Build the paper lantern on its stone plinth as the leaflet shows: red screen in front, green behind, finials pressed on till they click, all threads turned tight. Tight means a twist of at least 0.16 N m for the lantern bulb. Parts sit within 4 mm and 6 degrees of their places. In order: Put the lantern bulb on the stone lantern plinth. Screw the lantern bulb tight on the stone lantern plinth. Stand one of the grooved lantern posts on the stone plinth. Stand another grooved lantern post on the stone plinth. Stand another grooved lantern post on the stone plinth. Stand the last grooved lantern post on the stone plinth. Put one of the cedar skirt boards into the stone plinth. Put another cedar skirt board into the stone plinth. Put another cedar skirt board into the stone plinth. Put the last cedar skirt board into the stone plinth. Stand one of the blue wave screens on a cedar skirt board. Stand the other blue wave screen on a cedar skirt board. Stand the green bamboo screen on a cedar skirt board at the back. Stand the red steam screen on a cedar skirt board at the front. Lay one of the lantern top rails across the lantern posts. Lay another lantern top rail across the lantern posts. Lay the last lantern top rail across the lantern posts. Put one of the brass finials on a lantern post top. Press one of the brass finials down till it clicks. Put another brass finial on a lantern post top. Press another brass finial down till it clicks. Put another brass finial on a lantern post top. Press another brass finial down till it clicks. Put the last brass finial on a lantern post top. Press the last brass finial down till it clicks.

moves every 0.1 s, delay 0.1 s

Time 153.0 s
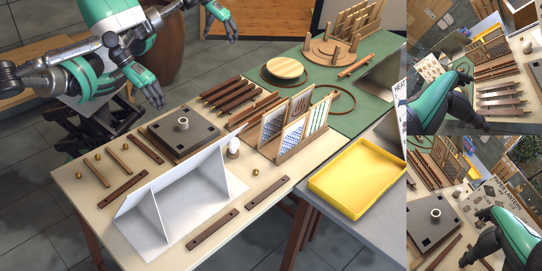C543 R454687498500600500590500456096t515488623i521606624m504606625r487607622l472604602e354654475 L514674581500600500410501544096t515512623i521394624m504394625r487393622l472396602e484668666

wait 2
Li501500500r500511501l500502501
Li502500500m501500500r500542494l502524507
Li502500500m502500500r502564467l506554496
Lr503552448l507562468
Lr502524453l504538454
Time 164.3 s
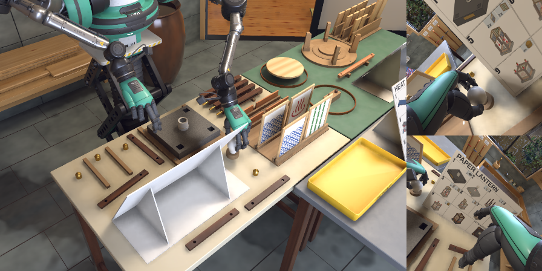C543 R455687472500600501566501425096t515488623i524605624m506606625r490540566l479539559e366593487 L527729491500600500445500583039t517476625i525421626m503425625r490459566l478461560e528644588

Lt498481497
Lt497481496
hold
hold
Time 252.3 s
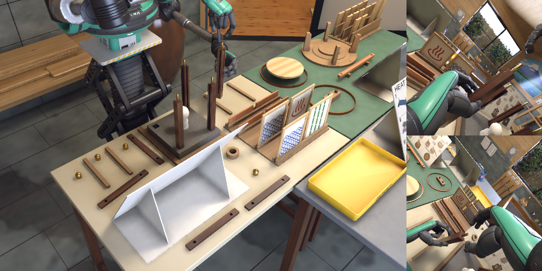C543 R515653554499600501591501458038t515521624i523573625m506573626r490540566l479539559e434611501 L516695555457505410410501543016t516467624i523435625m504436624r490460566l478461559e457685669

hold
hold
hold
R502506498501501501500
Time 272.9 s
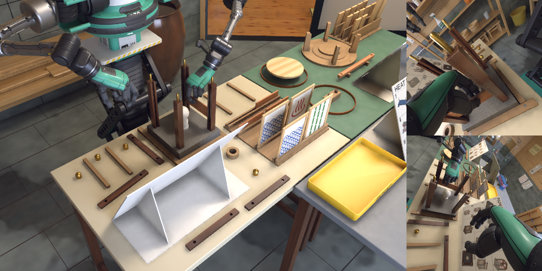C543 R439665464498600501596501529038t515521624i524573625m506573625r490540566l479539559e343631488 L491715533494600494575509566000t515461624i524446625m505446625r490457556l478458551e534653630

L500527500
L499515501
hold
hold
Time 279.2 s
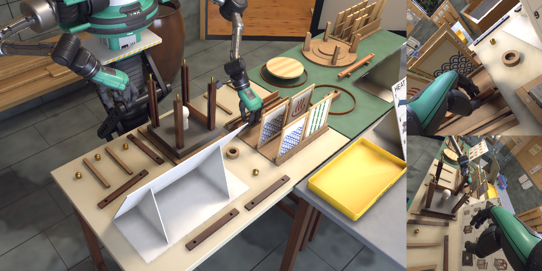C543 R439665464498600501596501529038t515521624i524573625m506573625r490540566l479539559e343631488 L543733523499600500434499575003t515464624i524446626m507446625r490460566l479461559e530662625

Lt502481493i498510496m499507496l500500497
Lt502483494m500508496r500500497
Li497511496r500500497l501499498
Ll501499498
Lr500500497l500499498
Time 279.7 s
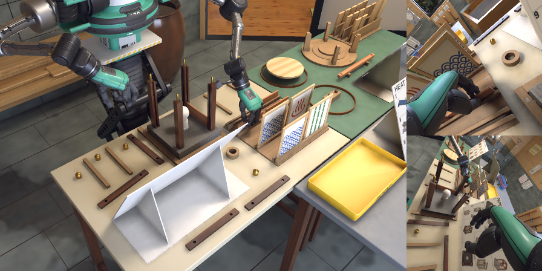C543 R439665464498600501596501529038t515521624i524573625m506573625r490540566l479539559e343631488 L542733523499600500434499575000t515461624i525446626m507446625r491460562l479460556e530662625

hold
L500495500r499500497l500500498
L500486500
L500479501500501500500r500499498l500499498
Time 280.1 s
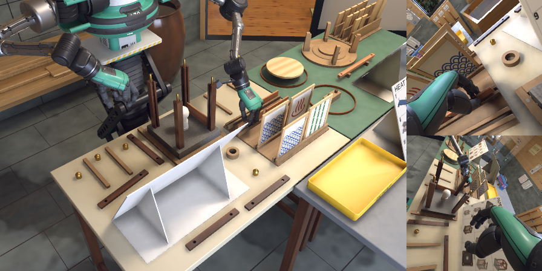C543 R439665464498600501596501529038t515521624i524573625m506573625r490540566l479539559e343631488 L542732523499600500434499575000t515461624i524446626m507446625r490460558l479459553e530662625

L499477502500503500500e505487505
L497473503500507500500
L495465504500511500500i498510496r499499499l500499499
L491457505500514500500
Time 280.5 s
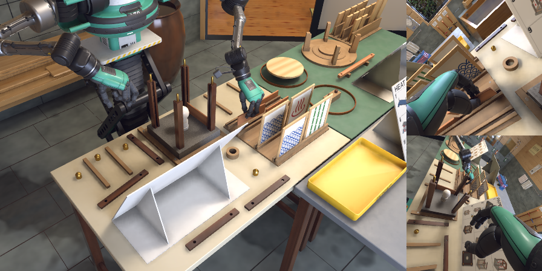C543 R439665464499600501596501529038t515521624i524573625m506573625r490540566l479539559e343630488 L541721524499600500439499580000t515462624i524447626m507446625r490459557l478458552e532657628

L488450505500517500500
L484447505500519501500i497509496r500498499
L480447504500519501500
L477449502500519501500
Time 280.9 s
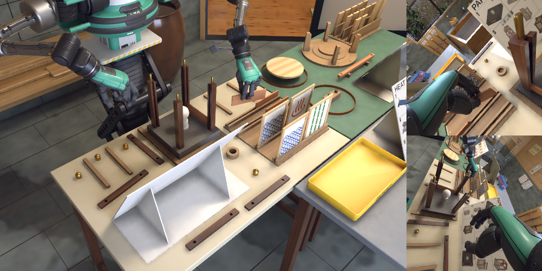C543 R439665464498600501596501529038t515521624i524573625m506573625r490540566l479539559e343630488 L536701527500600500461500592000t515462624i524447626m507446625r490457556l478458551e535648634

L475451500500520500500e504482501
L472453499500521500500
L469455497500521501500
L465458495500521501500
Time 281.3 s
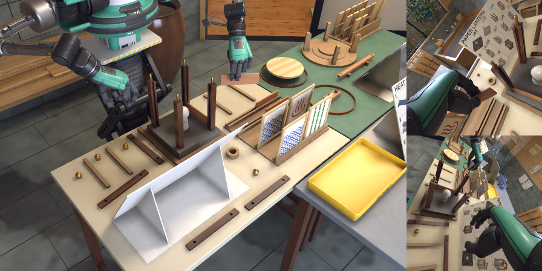C543 R439665464498600501596501529038t515521624i524573625m506573625r490540566l479539559e343630488 L525681527500600500489500599000t515462624i524447626m507446625r490457555l478458551e536641635

L462462494500521501500
L459466492500521501500
L457470490500521500500
L455476488500521500500
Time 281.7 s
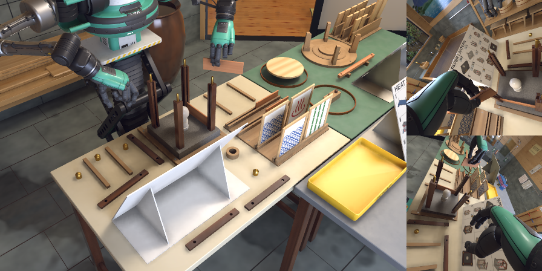C543 R439665464498600501596501529038t515521624i524573625m506573625r490540566l479539559e343630488 L508665524500600500520500598000t515462624i524447626m507446625r490457555l478458551e537638628

L453480486500521501500e499496463
L451486485500520501500e497495461
L450491484500520500500
L449497483499520500500
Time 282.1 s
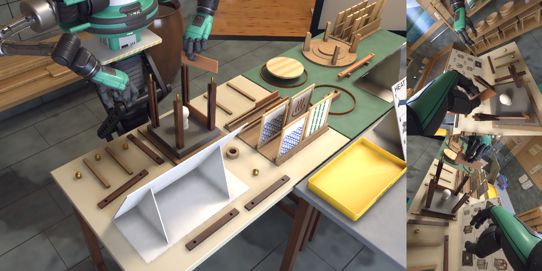C543 R439665464498600501596501529038t515521624i524573625m506573625r490540566l479539559e343630488 L488658518500600500548500588000t515462624i524447626m507446625r490457555l478458551e537637612

L449503482499519501500
L454508483499517501500
L462511486499514500500
L474512490500510500500
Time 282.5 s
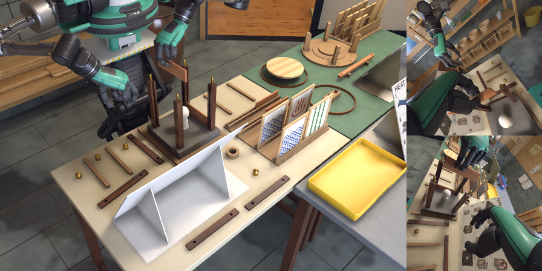C543 R439665464498600501596501529038t515521624i524573625m506573625r490540566l479539559e343631488 L466660510500600500571500570000t515462624i524447626m507446625r490457555l478458551e530639591

L486512495500505500500m498509495
L495510499499502501500
L499505500
hold
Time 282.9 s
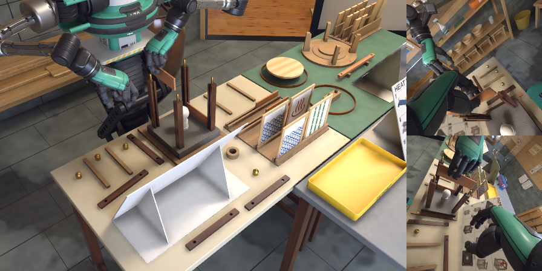C543 R439665464498600501596501529038t515521624i524573625m506573625r490540566l479539559e343631488 L462664509499600499575501566000t514462624i524447626m505446625r490457555l478458551e529641589

hold
L500500500
L500501500501499500500
L501503499502497500500
L501507499502497500500
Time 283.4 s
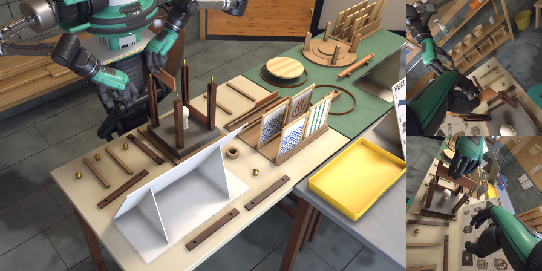C543 R439665464499600501596501529038t515521624i524573625m506573625r490540566l479539559e343631488 L462665509499600500574501567000t514462624i524447626m505446625r490457555l478458551e529641589

L500511500
L500513500e501503503
L500514500
L500511500
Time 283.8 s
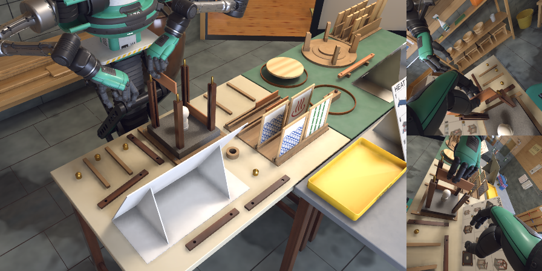C543 R439665464498600501596501529038t515521624i524573625m506573625r490540566l479539559e343630488 L463669508499600502573500569000t514462624i524447626m505446625r490457555l478458551e529643589

hold
hold
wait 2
L500500501
L500501501
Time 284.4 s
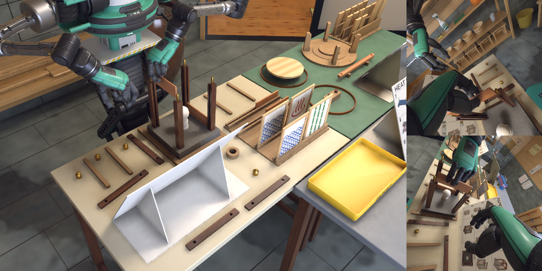C543 R439665464498600501596501529038t515521624i524573625m506573625r490540566l479539559e343631488 L463672508499600501573500569000t514462624i524447626m505446625r490457555l478458551e529643590

L500504500
L500507500
L500508500
L500508500
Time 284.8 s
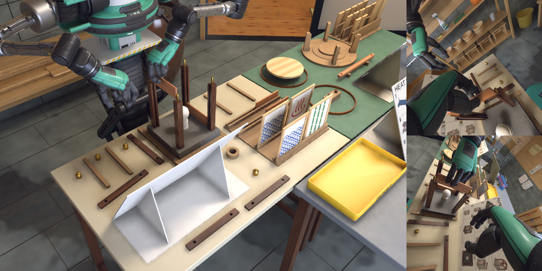C543 R439665464498600501596501529038t515521624i524573625m506573625r490540566l479539559e343631488 L463673508499600501573500569000t514462624i524447626m505446625r490457555l478458551e529644590

L500508500
L500507501
L500504501
hold
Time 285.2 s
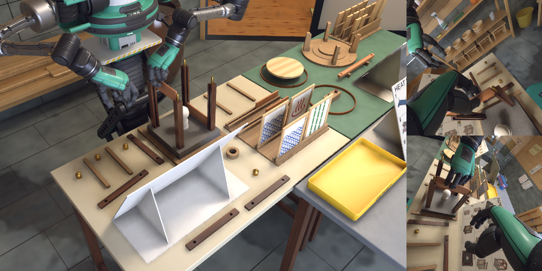C543 R439665464498600501596501529038t515521624i524573625m506573625r490540566l479539559e343631488 L463677508499600502573500569000t514462624i524447626m505446625r490457555l478458551e529646591

hold
hold
L500510500
L500521500501500499500
L499533500502500498500
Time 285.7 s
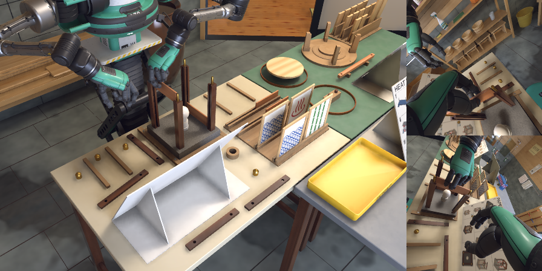C543 R439665464499600501596501529038t515521624i524573625m506573625r490540566l479539559e343630488 L463678508499600501573500569000t514462624i524447626m505446625r490457555l478458551e529647591

L499539500502500497500
L499544500503500497500e495512499
L499544499503500497500
L500544500
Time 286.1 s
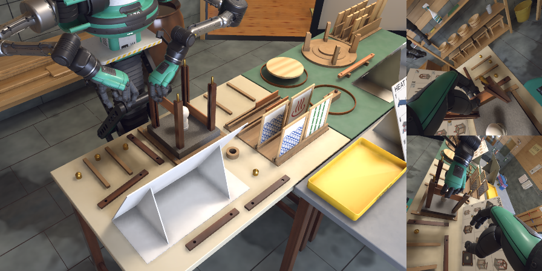C543 R439665464498600501596501529038t515521624i524573625m506573625r490540566l479539559e343630488 L463694508503600505573495569000t514462624i524447626m505446625r490457555l478458551e527652591

L500544500500500499500
L500544500
L500543501
L500536501
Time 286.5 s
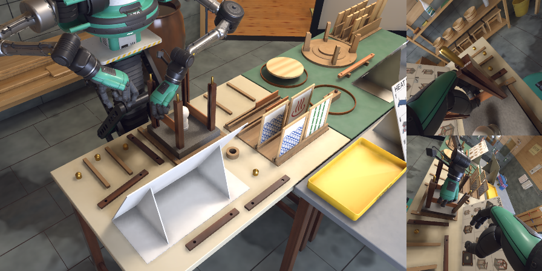C543 R439665464498600501596501529038t515521624i524573625m506573625r490540566l479539559e343630488 L462713508504600507573492568000t514462624i524447626m505446625r490457555l478458551e524659591

L500527501
L500514500
hold
hold
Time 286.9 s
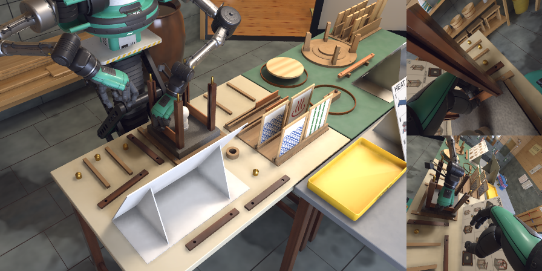C543 R439665464498600501596501529038t515521624i524573625m506573625r490540566l479539559e343630488 L463725508504600506573492568000t514462624i524447625m505446625r490457555l478458551e521664592

L500500501
Lt501487496i498507497m500506497
L500500500t500496499i499502499m500502499
Lt500501500i500499500m500499500
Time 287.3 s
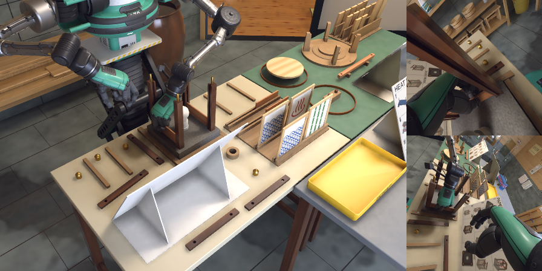C543 R439665464499600501596501529038t515521624i524573625m506573625r490540566l479539559e343630488 L463725508504600506572492568001t514462624i524447625m505446625r490457555l478458551e521664592

Li500499500
L500498500t500501500i500498500m500498500
L500490500t500502500i500497500m500497500e503493498
L500479500t501505500i500493500m500494500r500501501l500501501
L500465500t501509499i500489500m500490500r500501502l501502504
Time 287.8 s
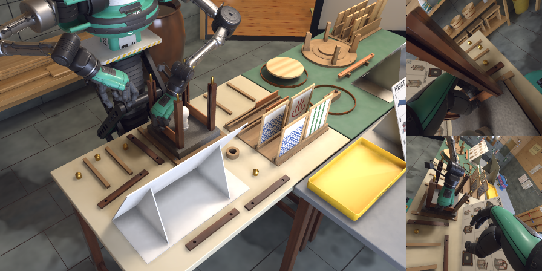C543 R439665464498600501596501529038t515521624i524573625m506573625r490540566l479539559e343630488 L463724508504600506572492569006t514464625i523444625m505443625r490457555l478458551e522663592

L499454500i500491500m501492501r500502506l500502503
L500448500r500501504l501502505
L500448500t500501500m501499500r500501507l500500503
L500450499r500501505l500500503e506477493
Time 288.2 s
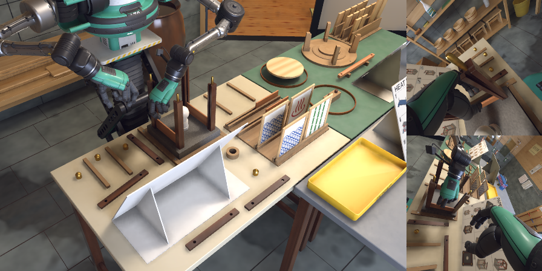C543 R439665464499600501596501529038t515521624i524573625m506573625r490540566l479539559e343630488 L462706508504600506572493569024t515473624i523434625m506434626r490459560l478460555e525656591

L501454500r500501504l500500502
L506465504500496500500
L513475510500492500500m500499500r500500501l501500501
L525479518500488500500l501500501
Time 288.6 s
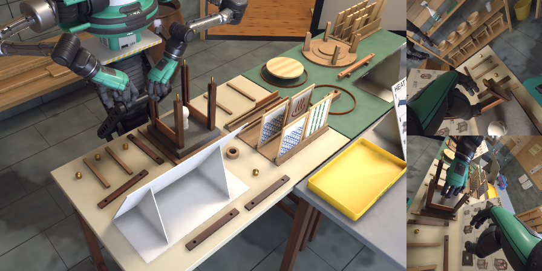C543 R439665464499600501596501529038t515521624i524573625m506573625r490540566l479539559e343630488 L464686509504600506570493571024t515472624i523433625m506434625r490460565l478460558e529647592

L536480524499485500500
L543483528499482500500l500501501
L545486529499480500500
L546490529500479500500e511488552
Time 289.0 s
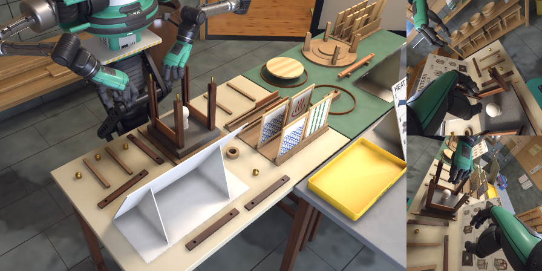C543 R439665464499600501596501529038t515521624i524573625m506573625r490540566l479539559e343630488 L477679518503600505554494584024t515472624i523433625m506433625r490460566l479461559e534644605

L547493527500479500500
L547497525499478500500
L547502523499477499500
L547505521499477499500
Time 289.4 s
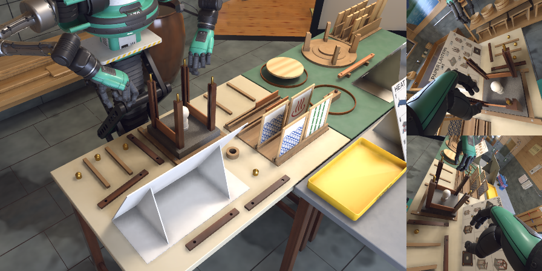C543 R439665464499600501596501529038t515521624i524573625m506573625r490540566l479539559e343630488 L496676529501600504526496597024t515472624i523433625m506433625r490460566l478461560e537640627

L548508519499477499500
L548512517499477500500
L547516515499477500500
L548518513499477499500
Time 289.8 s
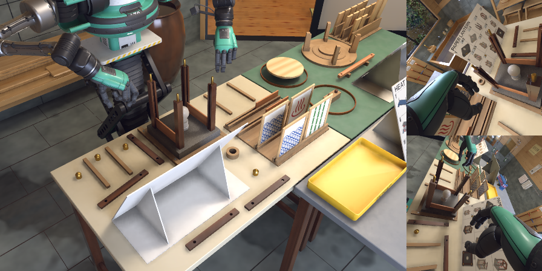C543 R439665464499600501596501529038t515521624i524573625m506573625r490540566l479539559e343630488 L517679538500600502492498600024t515472624i523433625m506433625r490460566l478461560e535638643

L549521512499478499500
L549523511499479499500
L549526510499480499500
L550528510499481499500
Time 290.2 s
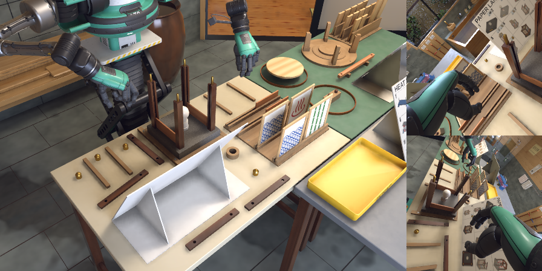C543 R439665464499600501596501529038t515521624i524573625m506573625r490540566l479539559e343630488 L540689543500600500457500590024t515472624i523433625m506433625r490460566l478461560e532638651

L550531509499483499500
L549535509499485499500e501505496
L547539508499488499500
L539543507499492499500
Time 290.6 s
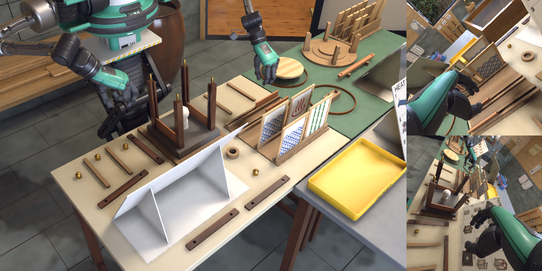C543 R439665464499600501596501529038t515521624i524573625m506573625r490540566l479539559e343630488 L558701547500600499439501579024t515472624i523433625m506433625r490460566l478461560e532640650

L528545505
L516538503
L506528501
L501515500
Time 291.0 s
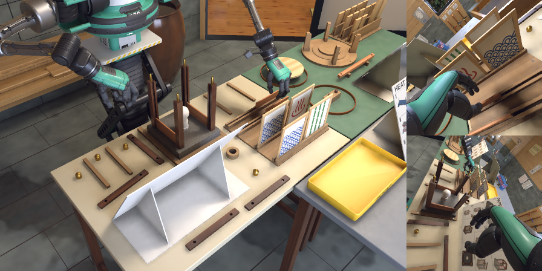C543 R439665464498600501596501529038t515521624i524573625m506573625r490540566l479539559e343630488 L571719549500600499433501574024t515472624i523433625m506433625r490460566l478461560e532645647

hold
hold
hold
hold
L500506499
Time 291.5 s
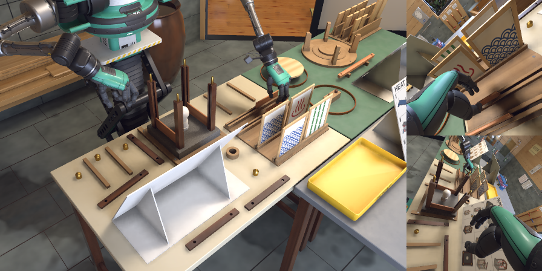C543 R439665464499600501596501529038t515521624i524573625m506573625r490540566l479539559e343630488 L572723549501600499433502575024t515472624i523433625m506433625r490460566l478461560e532647646

L499512499501500501500
L499518499
L500519499
L500518500
